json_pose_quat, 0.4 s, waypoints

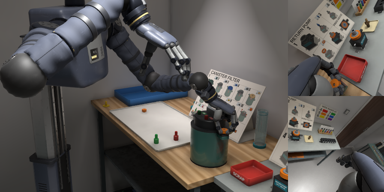R 448 -279 1361, 0 0 -100, 100 0 0, 96, tips 15 -12 123, 21 106 124, 4 106 125, -13 107 122, -28 104 102. L 583 155 1034, 1 0 -100, -98 -20 -1, 14, tips 18 -33 124, 22 -58 123, 6 -66 125, -10 -43 56, -22 -42 51. Base. Camera 667 -1116 1578, -29 91 -31, 95 31 -1
{"right": {"position": [0.448, -0.279, 1.361], "rotation": [0.000, -0.707, -0.707, 0.000], "gripper": 0.096, "thumb": [0.015, -0.012, 0.123], "index": [0.021, 0.106, 0.124], "middle": [0.004, 0.106, 0.125], "ring": [-0.013, 0.107, 0.122], "little": [-0.028, 0.104, 0.102]}, "left": {"position": [0.583, 0.155, 1.034], "rotation": [0.002, -0.774, 0.633, -0.004], "gripper": 0.014, "thumb": [0.018, -0.033, 0.124], "index": [0.022, -0.058, 0.123], "middle": [0.006, -0.066, 0.125], "ring": [-0.010, -0.043, 0.056], "little": [-0.022, -0.042, 0.051]}, "base": [0.000, 0.000, 0.000]}

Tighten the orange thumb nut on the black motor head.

{"right": {"position": [0.447, -0.278, 1.362]}, "left": {"position": [0.583, 0.157, 1.034], "rotation": [0.003, -0.776, 0.631, -0.002], "gripper": 0.026, "thumb": [0.017, -0.026, 0.124], "index": [0.023, -0.066, 0.123], "middle": [0.006, -0.072, 0.125], "ring": [-0.010, -0.043, 0.057]}}
